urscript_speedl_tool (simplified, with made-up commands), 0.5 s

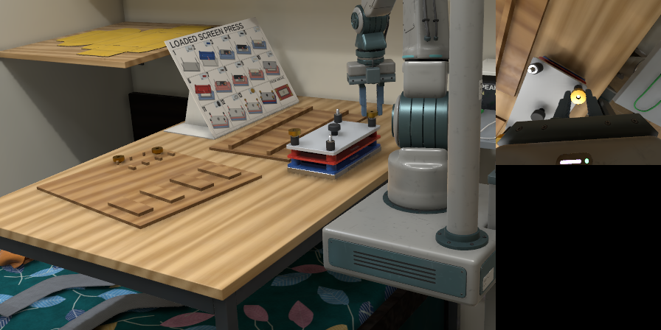R 268 513 1830, 0 100 0, 100 0 -1, 27. Base. Camera 1461, -2 33 94, 100 7 0

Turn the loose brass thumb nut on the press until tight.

speedl(in_tool([0.002, 0.000, 0.000, 0.01, -0.01, 1.96]), a=5)
rq_move(252)
set_base([0.000, 0.000, 0.000])
